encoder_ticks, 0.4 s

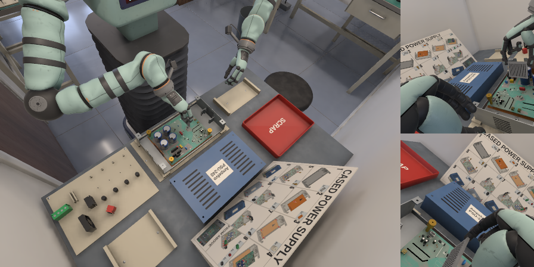R joints 37 45 -58 129 45 -98 111, 394 -94 125, 6 18 -98, 100 2 6, 30, tips 12 11 104, 13 69 105, 5 38 53. L joints 75 74 -105 123 -12 -9 127, 381 126 152, -13 -49 -86, -83 53 -18, 20, tips 13 -23 104, 18 -56 105, 4 -55 106. Torso joints 322. Base. Camera 699 -352 731, -31 37 -88, 65 75 8
2470,2558,1391,3518,2561,929,3311,30,12,11,104,13,69,105,5,38,53,2896,2889,856,3452,1913,1942,3497,20,13,-23,104,18,-56,105,4,-55,106,322,0,0,2048

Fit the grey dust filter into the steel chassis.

2533,2351,1341,3397,2542,820,3380,15,13,20,103,13,61,104,5,37,53,2892,2888,859,3451,1911,1942,3497,20,12,-22,105,18,-56,105,4,-56,106,323,0,0,2048
